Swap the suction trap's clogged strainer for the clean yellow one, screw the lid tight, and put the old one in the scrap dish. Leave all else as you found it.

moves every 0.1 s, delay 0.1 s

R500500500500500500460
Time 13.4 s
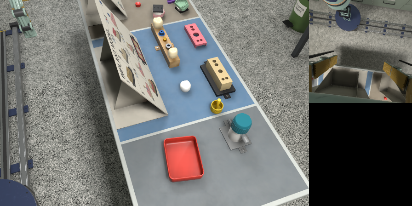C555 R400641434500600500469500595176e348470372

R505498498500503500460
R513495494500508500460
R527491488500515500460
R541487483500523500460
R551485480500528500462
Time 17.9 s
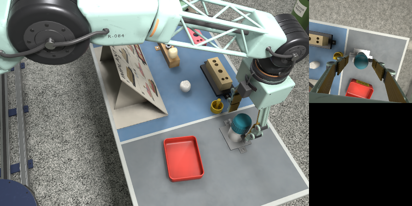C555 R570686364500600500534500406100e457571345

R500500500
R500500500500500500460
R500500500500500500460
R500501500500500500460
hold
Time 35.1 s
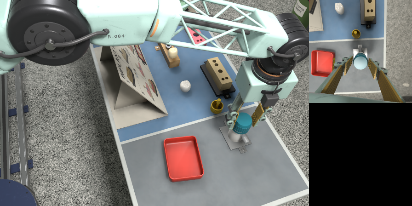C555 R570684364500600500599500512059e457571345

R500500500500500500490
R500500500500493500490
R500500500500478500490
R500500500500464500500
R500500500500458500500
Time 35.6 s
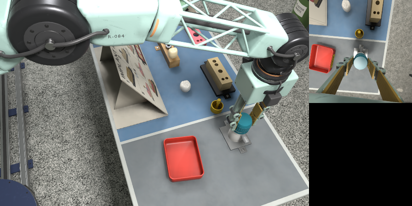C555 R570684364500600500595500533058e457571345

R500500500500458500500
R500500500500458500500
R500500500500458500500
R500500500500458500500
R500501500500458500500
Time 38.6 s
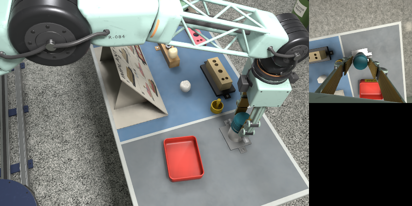C555 R570684364500600500499500400067e457571345

hold
R500500500500500500500
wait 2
R500500500500517500500
R500500500500535500500
R500500500500542500500
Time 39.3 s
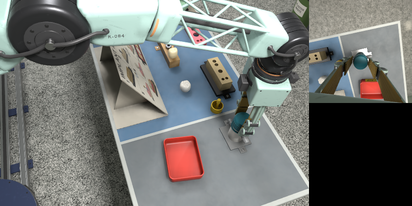C555 R570684364500600500490500400067e457571345

R500500500500543500500
R500500500500542500500
R500500500500542500500
R500500500500542500500
R500500500500543500500
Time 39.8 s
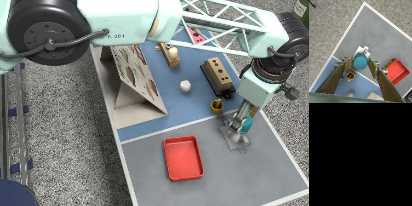C555 R570684364500600500419500442067e457570345

R500500500500542500500
R500500500500542500500
R500500500500542500500
R500500500500542500500
R500500500500542500500
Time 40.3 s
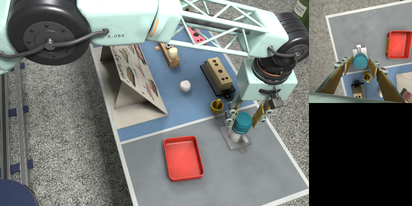C555 R570684364500600500401500516067e457570345

R500500500500542500500
R500500500500542500500
R500500500500542500500
R500500500500542500500
R500500500500542500500
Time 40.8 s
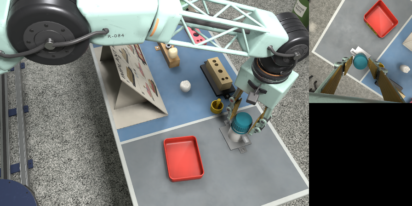C555 R570684364500600500440500580067e457570345

R500500500500542500500
R500500500500542500500
R500500500500542500500
R500500500500542500500
R500500500500542500500
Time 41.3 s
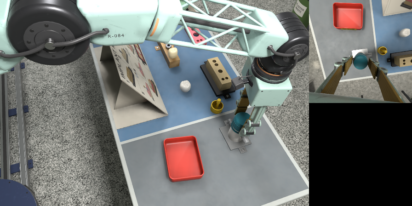C555 R570684364500600500506500600067e457570345

R500500500501542500500
R500500500501542500500
R500500499500542500500
R500500500500542500500
R500500500500542500500
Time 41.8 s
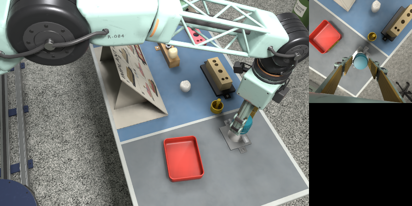C555 R570684363500600500579500561067e457570345

R500499500500534500500
R500500500500518500500
R500500500500505500500
R500500500
R500500500500499500460
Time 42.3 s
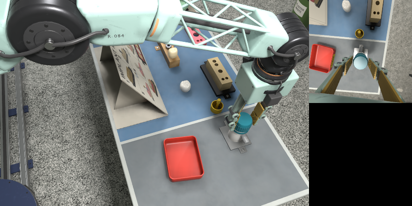C555 R570684364500600500597500526067e457570345

R500500500500500500460
R500500500500500500460
R500500500500500500460
R500500500500500500490
R500500500500500500490
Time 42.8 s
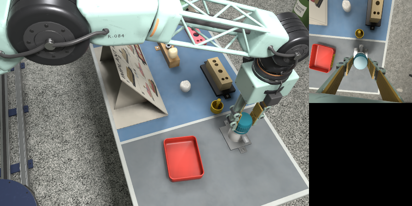C555 R570684364500600500597500526058e457570345

R500500500500496500490
R500498500500489500500
R500498500500479500500
R500497500500468500500
R500497500500461500500
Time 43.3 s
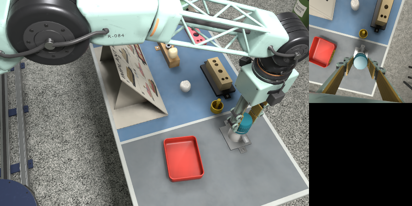C555 R570684364500600500588500547058e457570345

R500498500500459500500
R500498500500458500500
R500498500500458500500
R500498500500458500500
R500498500500458500500
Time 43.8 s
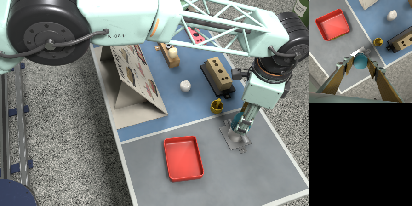C555 R570684364500600500524500597058e457570345

R500498500500458500500
R500498500500458500500
R500498500500459500500
R500498500500458500500
R500498500500458500500
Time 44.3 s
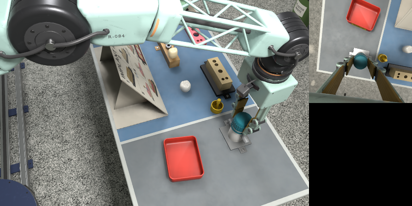C555 R570684364500600500457500590058e457571345

R500498499500458500500
R500498499500459500500
R500498499500458500500
R500498500500458500500
R500499500500458500500
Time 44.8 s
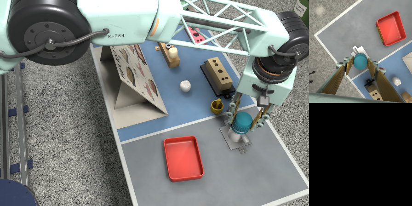C555 R570684364500600500404500527058e457570345

R500499499500458500500
R500499499500458500500
R500499499500458500500
R500499499500458500500
R500499499500459500500
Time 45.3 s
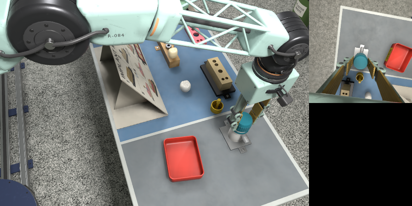C555 R570683364500600500412500453058e457570345

R500499499500458500500
R500499499500458500500
R500499499500458500500
R500499499500459500500
R500498500500463500500
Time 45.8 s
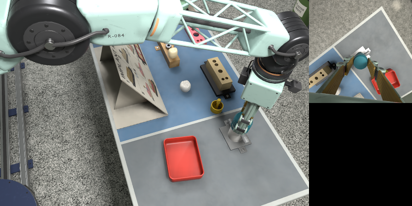C555 R570683364500600500462500407058e457570345

R500497500500471500500
R500496500500482500500
R500498500500492500500
R500500500
hold
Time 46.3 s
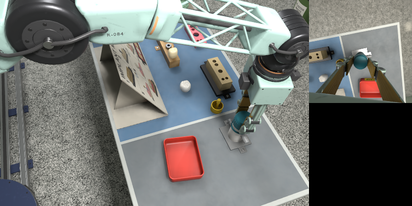C555 R570682363500600500499500400058e457570345

hold
R500498500
R500496500
R500492500
R500489499
R498481496500502500500
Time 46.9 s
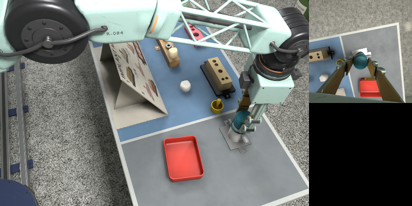C555 R570680364500600500499500400058e457569345

R496476491500504500500
R490482478500506500500
R485496465500508501500
R481509456501510501500
R480514452501510501500
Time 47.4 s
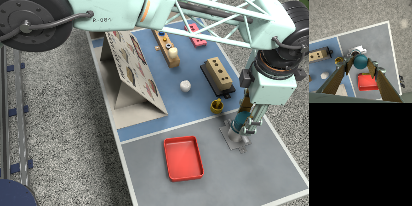C555 R566674353500600500488500401058e452554337

R480520452500509501500
R481524455499509501500
R484533462499508501500
R487540470499507500500
R491545480499505500500
